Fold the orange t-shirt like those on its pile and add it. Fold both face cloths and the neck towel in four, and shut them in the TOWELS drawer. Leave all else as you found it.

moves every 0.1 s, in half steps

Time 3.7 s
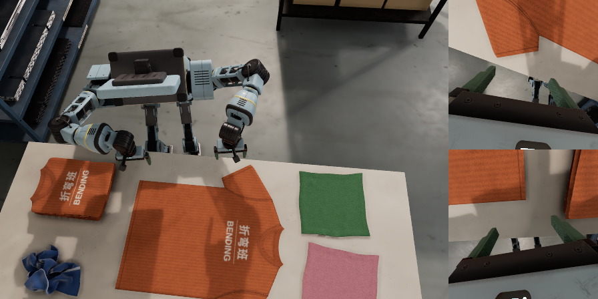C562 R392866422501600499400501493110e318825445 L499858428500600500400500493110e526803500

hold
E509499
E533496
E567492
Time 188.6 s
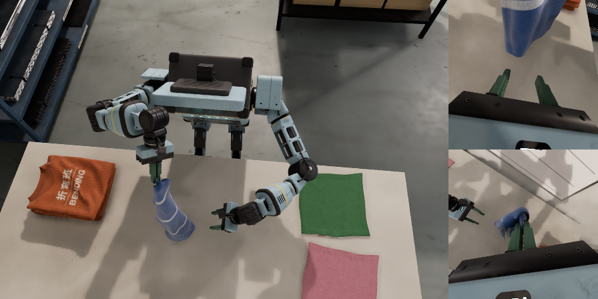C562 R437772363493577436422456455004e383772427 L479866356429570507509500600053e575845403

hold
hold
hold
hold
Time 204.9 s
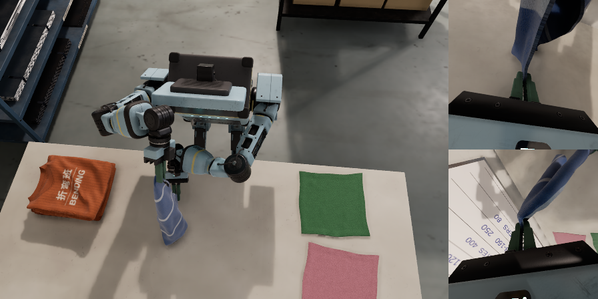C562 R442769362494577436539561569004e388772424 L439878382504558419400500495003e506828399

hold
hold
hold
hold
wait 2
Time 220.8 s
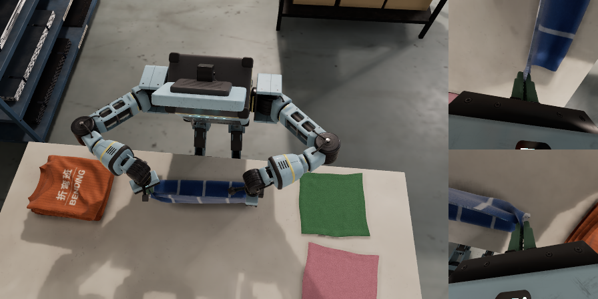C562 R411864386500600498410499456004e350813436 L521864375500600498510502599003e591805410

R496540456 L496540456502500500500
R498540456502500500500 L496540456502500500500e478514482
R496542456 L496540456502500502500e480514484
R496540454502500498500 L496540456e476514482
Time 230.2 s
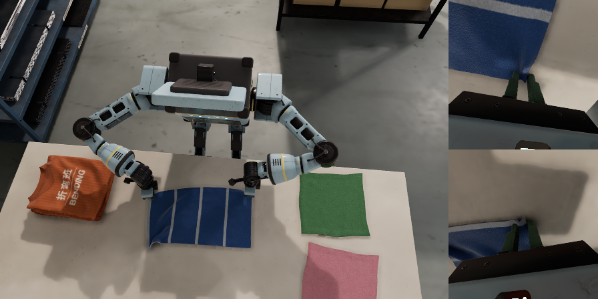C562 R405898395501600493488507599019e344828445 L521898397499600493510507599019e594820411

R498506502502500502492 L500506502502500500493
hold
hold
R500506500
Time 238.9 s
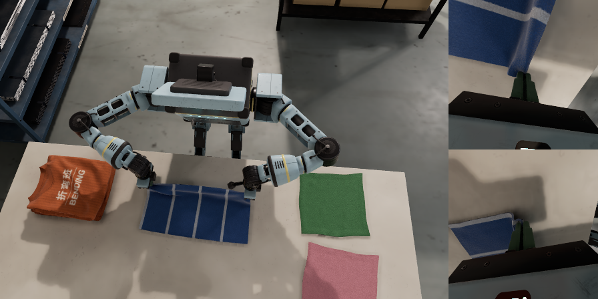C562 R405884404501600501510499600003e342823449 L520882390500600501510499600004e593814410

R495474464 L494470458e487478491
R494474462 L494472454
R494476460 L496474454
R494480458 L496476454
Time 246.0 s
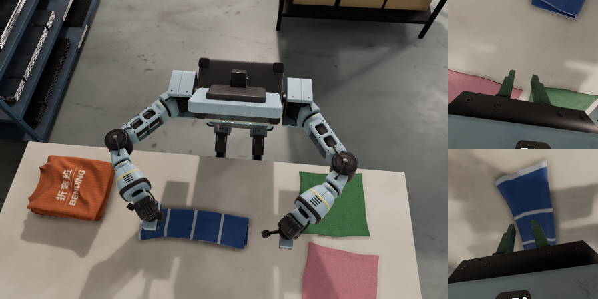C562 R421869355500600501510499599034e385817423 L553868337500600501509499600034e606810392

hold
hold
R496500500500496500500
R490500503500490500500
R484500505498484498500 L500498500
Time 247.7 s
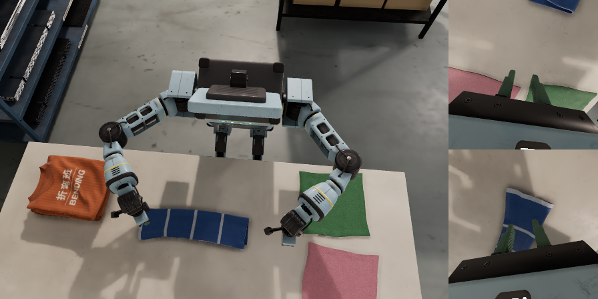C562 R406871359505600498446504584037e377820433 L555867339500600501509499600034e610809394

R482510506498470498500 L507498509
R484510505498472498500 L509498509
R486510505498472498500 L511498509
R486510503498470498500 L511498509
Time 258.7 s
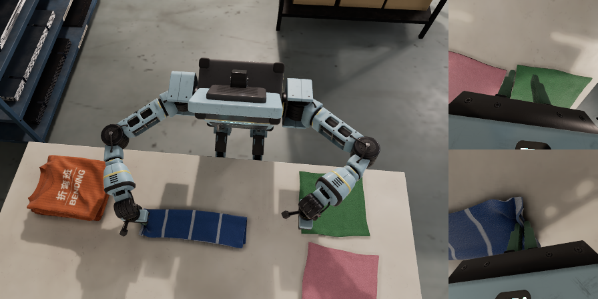C562 R399897362512599498401512509006e375830437 L572866355500600501509499600034e628809407

R502494502
R508484501
R514474501500500502490
R518466498500500504500
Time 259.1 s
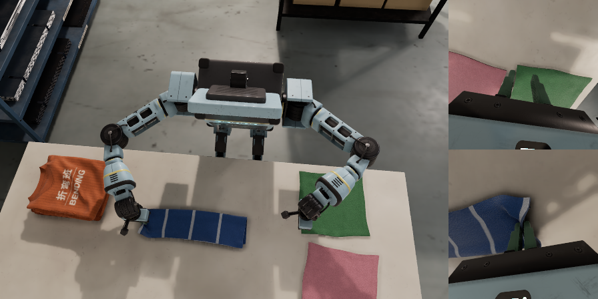C562 R400893362511599499401511510005e375828437 L572866355500600501509499600034e628809407

R522462498501500506500
R526462498501500508500
R528464497503500508500
R530466497503500508500
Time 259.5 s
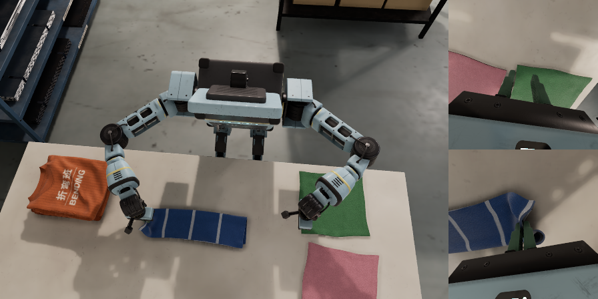C562 R406885362506600500401506510004e376826435 L572866355500600501509499600034e628809407

R530466497501500508500
R528470497501500506500
R526476500501500506500 L500500500
R520482498
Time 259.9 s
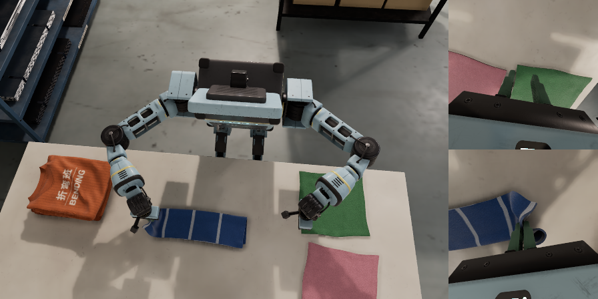C562 R412879361501600500401501510004e378823431 L572866355500600501509499600034e628809407

R516490499502498504500
R508494499
hold
hold
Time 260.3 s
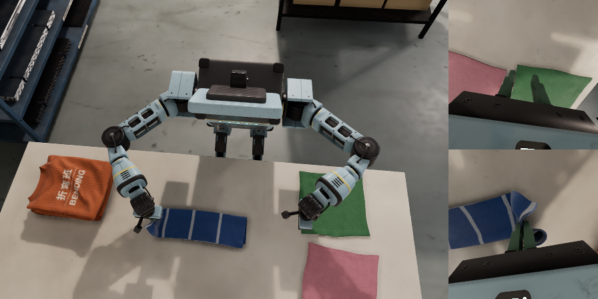C562 R414877361500600501400499509004e379822430 L572866355500600501509499600034e628809407

hold
R506494499
R514488499
R524478498
R530472499
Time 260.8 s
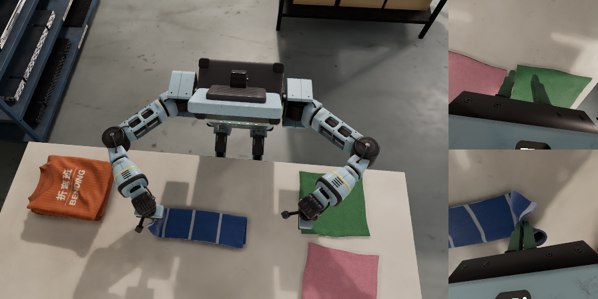C562 R417874361500600501400499509004e380822428 L572866355500600501509499600034e628809407

R538468498498502500500e511480487
R542466496
R546466496
R548468498
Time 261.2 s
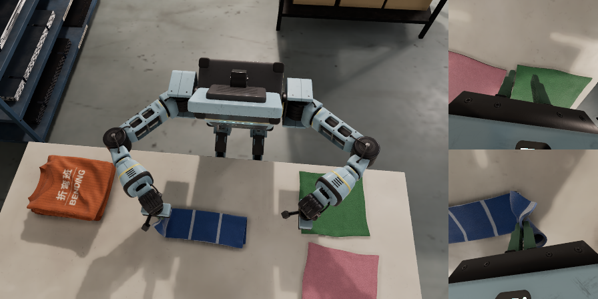C562 R426867360500600500401500510004e383818425 L572866355500600501509499600034e628809407

R550470497
R548474496
R550478495500500502500
R552480495500500504500
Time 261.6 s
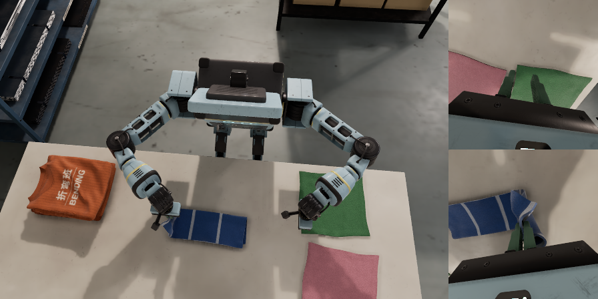C562 R436861359499600500401499510004e389816419 L572866355500600501509499600034e628809407

R552480497501500506500
R554480497501500506500
R554484495501500506500
R554488495501500506500
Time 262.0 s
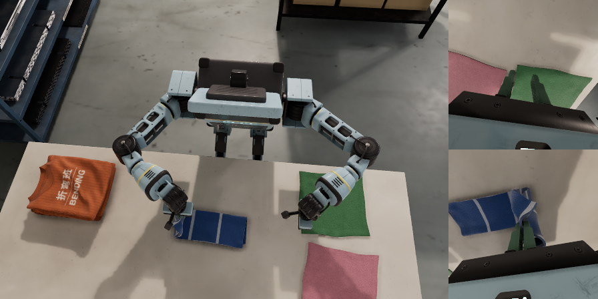C562 R448857358495600500401495510004e397813413 L572866355500600501509499600034e628809407

R554492495499500506500
R552498497499500506500
R550504497501500506500
R550510495501500506500
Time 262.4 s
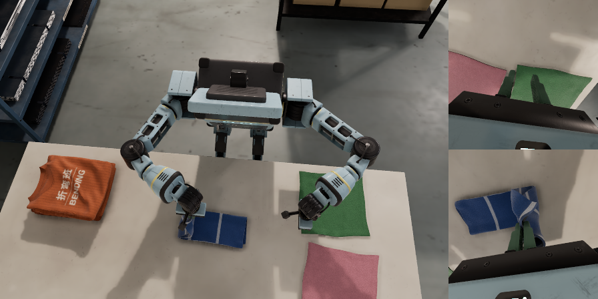C562 R460857358491600500401491510004e406812407 L572866355500600501509499600034e628809407

R552518495501500506500
R552524495501500506500e546500480
R550528495501500506500
R550530495501500506500
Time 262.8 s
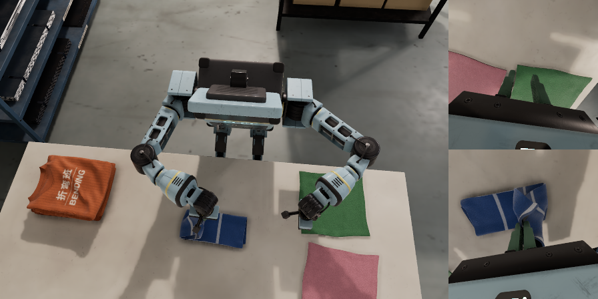C562 R471861356487599501401487510004e416812402 L572866355500600501509499600034e628809407

R548534498501500506500
R548534496499500506500
R546532496499500506500
R546532496501500506500
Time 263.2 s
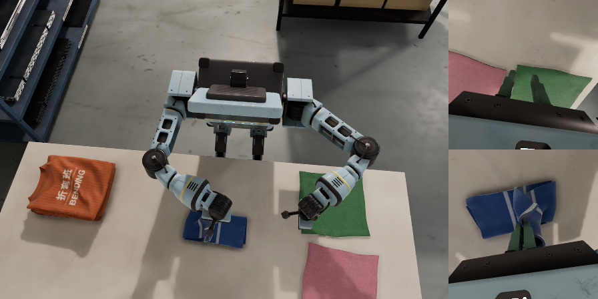C562 R481869356482598501402482510004e427815399 L572866355500600501509499600034e628809407

R544532496500500504500
R544532496501500506500
R544534496501500506500
R544536496499498506500
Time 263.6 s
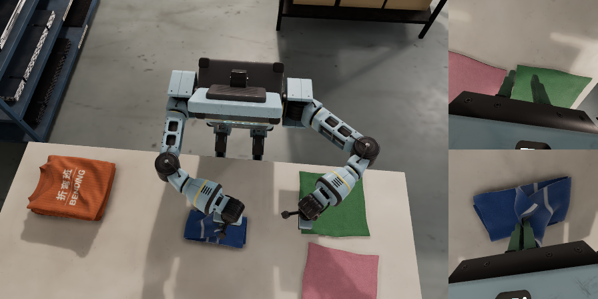C562 R491876355479598502403478510004e439819397 L572866355500600501509499600034e628809407

R542538496499498506500
R540538496501500506500
R540540496501500506500
R540538496499500506500
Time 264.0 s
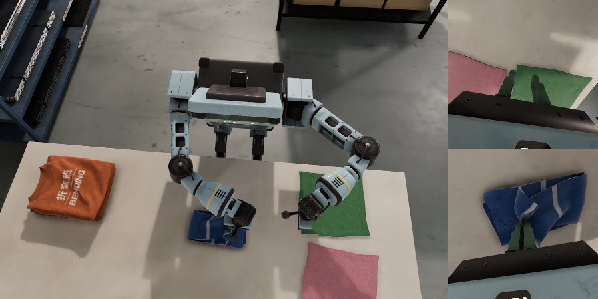C562 R500884354474597502404474510004e451823397 L572866355500600501509499600034e628809407

R534536497499500506500
R530532497500500504500
R522524498500500504500
R514518499
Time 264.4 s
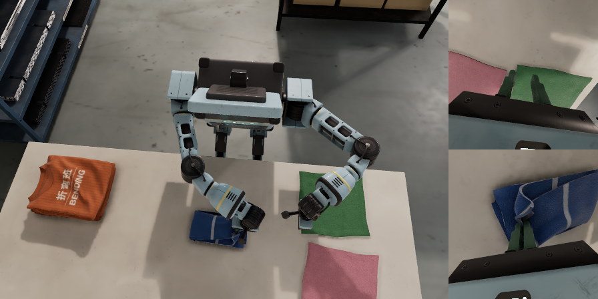C562 R506891353471596503405471510004e462827398 L572866355500600501509499600034e628809407

hold
R502502500
hold
hold
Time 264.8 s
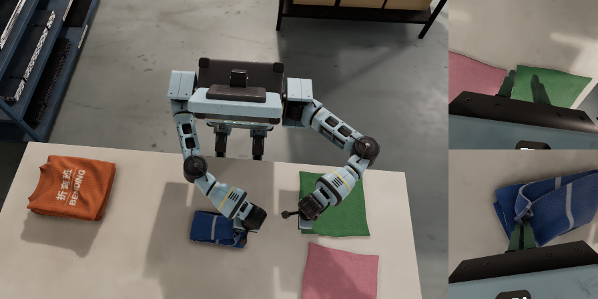C562 R507892353471596502405471510004e463828399 L572866355500600501509499600034e628809407

R510502499500500496500
R520502500501500490510
R524502502501500486503
R522502500499500486514
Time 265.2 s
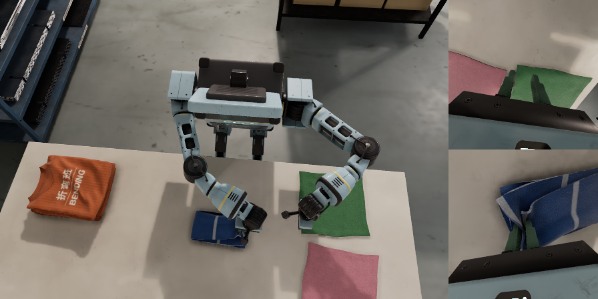C562 R511893353478598502403478510006e463828399 L572866355500600501509499600034e628809407

R514500499499500488500
R508494499499500492523
R508480499499500492500
R512466499499500490500
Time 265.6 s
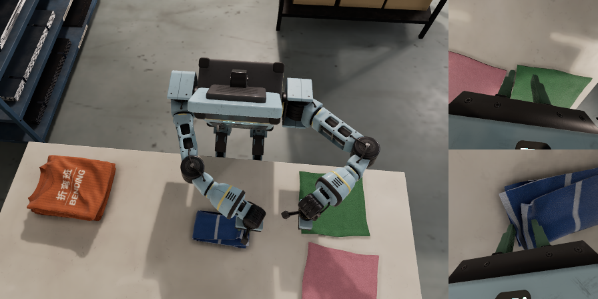C562 R514890353485599502402485510035e461828398 L572866355500600501509499600034e628809407

R508456499499500488500
R500452502499500490500
R488452505499500492500
R477456510499500494500
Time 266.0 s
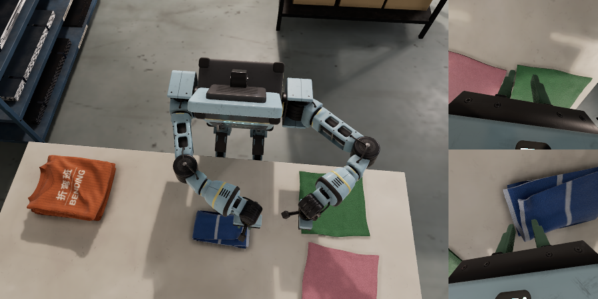C562 R513880354492600500401492510035e455823397 L572866355500600501509499600034e628809407

R465458515502500496500
R456460520502500496500
R450464521500500496500
R446468523500500496500
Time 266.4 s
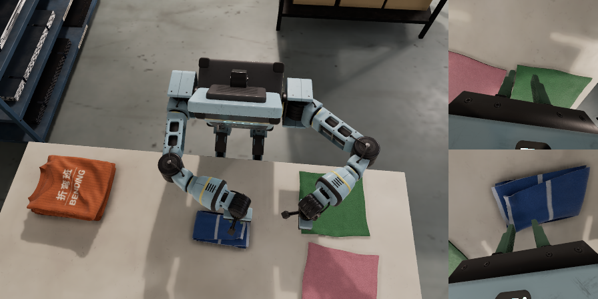C562 R503871358495600500401495510035e441819397 L572866355500600501509499600034e628809407

R442472525502500496500
R442476527501500494500
R444482527
R446488525500502496500
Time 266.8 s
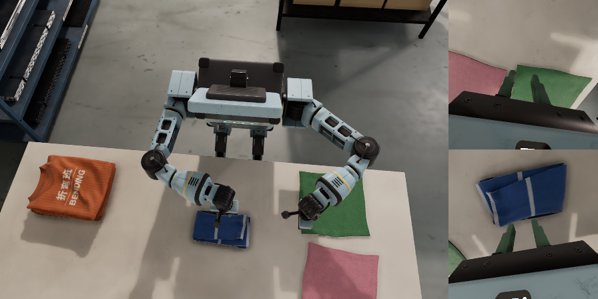C562 R491867364499600500400499510035e425818399 L572866355500600501509499600034e628809407

R448494525500512498500
R450500525502522500500
R452500525502528500500
R452500525500532500500
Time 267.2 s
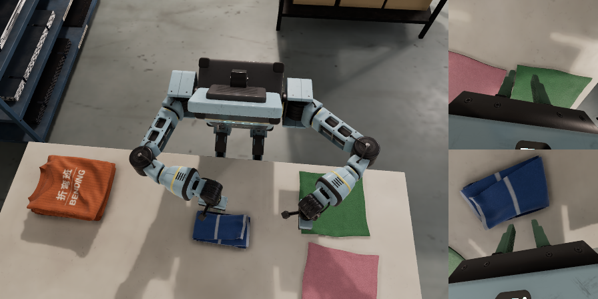C562 R480866369500600500404500527035e413818404 L572866355500600501509499600034e628809407

R450500527500532500500
R450500527502530500500
R450500527502530502500
R450500529500530502500
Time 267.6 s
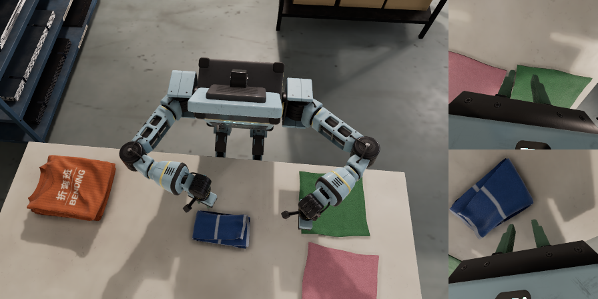C562 R469866375500600500412500548035e402819409 L572866355500600501509499600034e628809407

R449500531500530500500
R448500529500530500500
R452500527502528500500
R460500524502524500500e463494532
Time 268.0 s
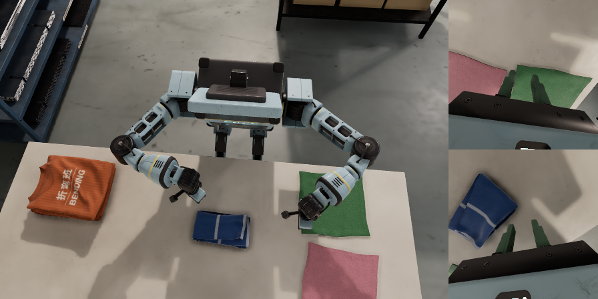C562 R458866381500600500425500566035e392819417 L572866355500600501509499600034e628809407

R470500519500518500500
R479500512500512502500
R489500507500506502500
hold
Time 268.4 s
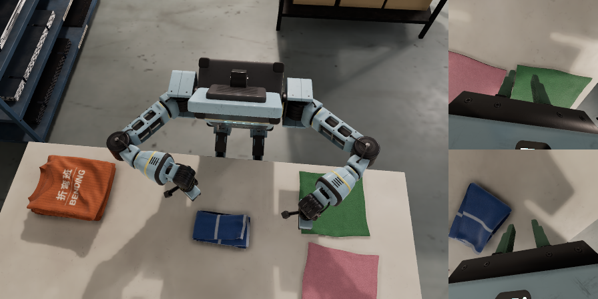C562 R455866384500600500430500572035e387818421 L572866355500600501509499600034e628809407

hold
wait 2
B499503500
B498506500
B497510500
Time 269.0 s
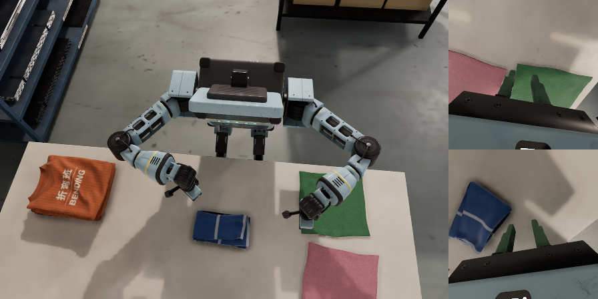C562 R456866384500600500430500572035e388818421 L574866355500600501509499600034e629809407

B496513500
B495516500
B494519500
B493522500
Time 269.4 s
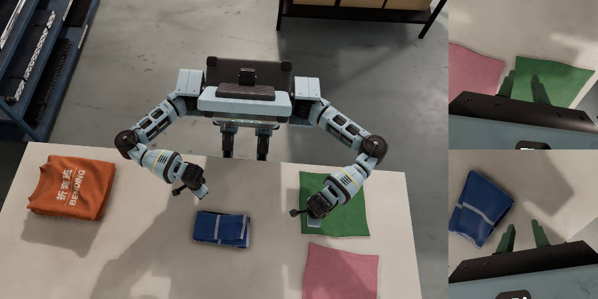C562 R464866385500600500430500572035e395818422 L581866356500600501509499600034e636809409

B492525501
B492527501
B491529500
B490531500
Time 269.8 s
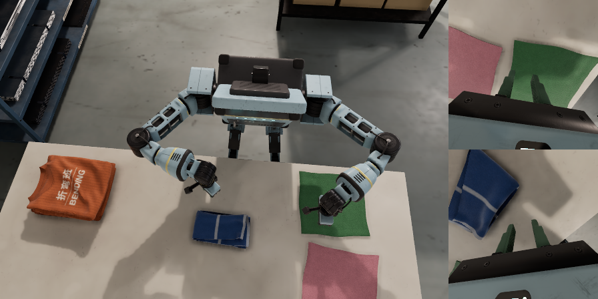C562 R476866388500600500430500571035e407818425 L594866359500600501509499600034e648809412

B489533500
B489535500
B489537500
B489538501
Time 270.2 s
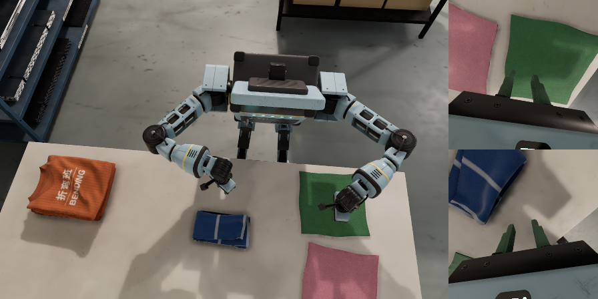C562 R492866391500600500430500571035e423818428 L610866363500600501509499600034e664809415

B488538501
B487539500
B487539500
B488539500
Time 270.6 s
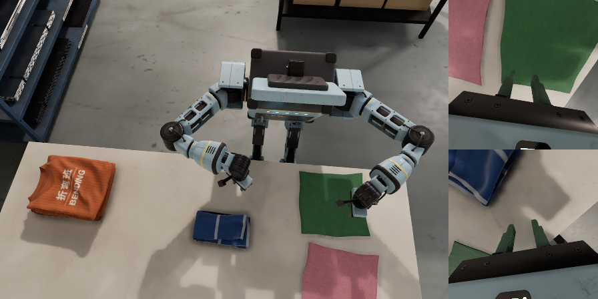C562 R510866395500600500430500571035e440818432 L628866367500600501509499600034e681809419

B488539501
B488539501
B488538500
B489537500
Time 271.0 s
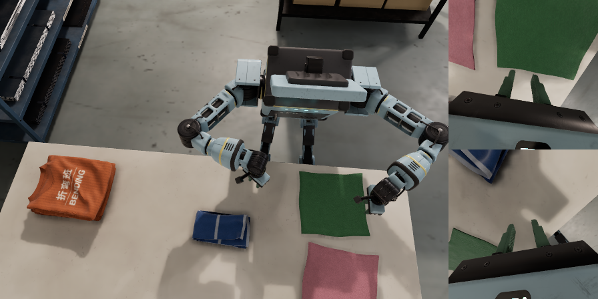C562 R527866399500600500430500571035e458818435 L645866370500600501509499600034e699809423

B489535500
B489534501
B490532500
B491530500
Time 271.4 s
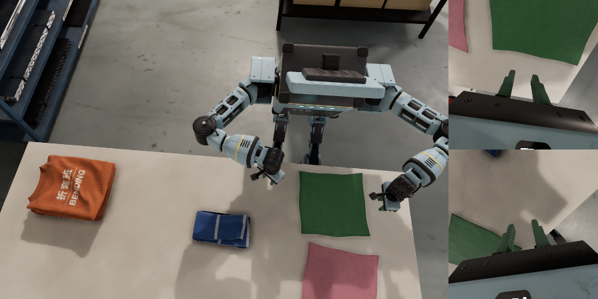C562 R542866402499600500430500571035e473818438 L660866373500600501509499600034e714809426

B491527500
B492525501
B493522500
B494519500
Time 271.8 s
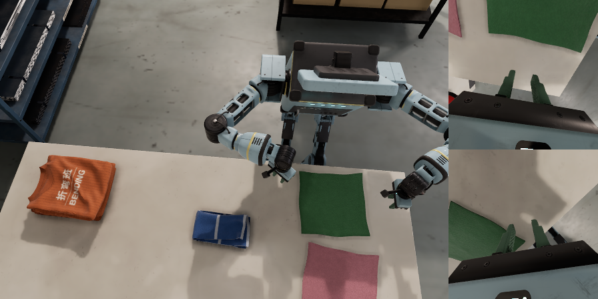C562 R553866404499600500430500571035e484818440 L671866376500600501509499600034e725809429

B495517500
B496514500
B497510500
B498507500
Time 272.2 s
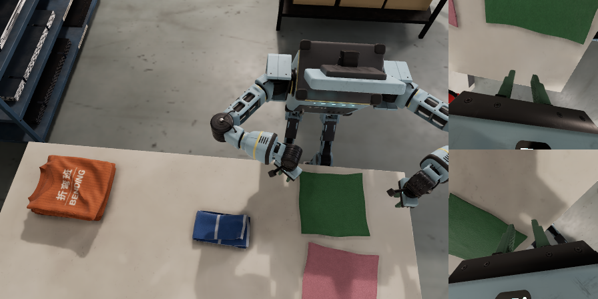C562 R559866405499600500430500571035e491818442 L676866377500600501509499600034e732809430

hold
hold
hold
hold
